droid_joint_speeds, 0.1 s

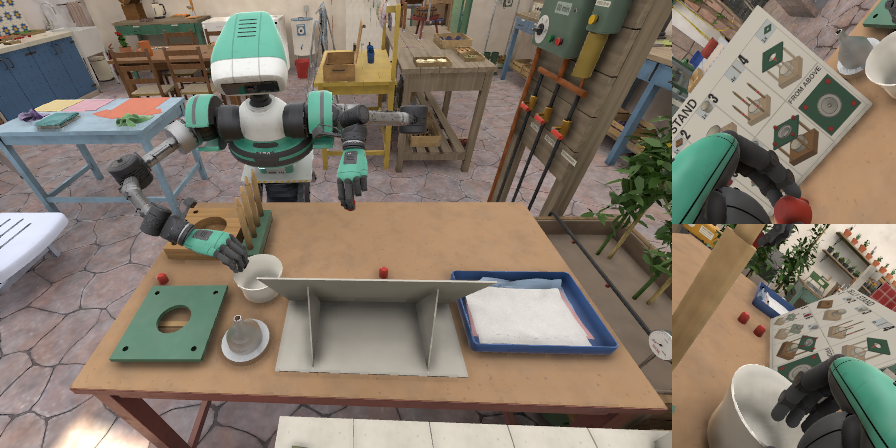R joints 87 40 -74 86 121 -49 -52, 582 -9 91, 6 39 -92, 16 91 39, 23, tips 15 29 123, 21 65 125, 4 69 125, -12 70 122, -27 72 109. L joints 67 88 -31 133 76 -75 32, 467 293 200, 12 12 -99, -97 21 -10, 17, tips 16 -29 124, 24 -61 125, 6 -62 126, -10 -43 56, -22 -42 51. Torso joints 165. Base. Camera 1163 283 696, -77 -3 -63, -2 100 -3

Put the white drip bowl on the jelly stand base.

[-0.15, -0.05, 0.00, -0.04, -0.05, 0.08, -0.10, 0.69, 0.000, 0.000, 0.000, 0.000, 0.000, 0.000, 0.000, 0.010, 0.000, 0.000, 0.000, 0.000, 0.000, 0.000, 0.000, 0.00, 0.00, 0.00, 0.00, 0.00, 0.00, 0.00, 0.98, 0.000, 0.000, 0.000, 0.000, 0.000, 0.000, 0.000, 0.000, 0.000, 0.000, 0.000, 0.000, 0.000, 0.000, 0.000, 0.000, 0.000, 0.000, 0.00]
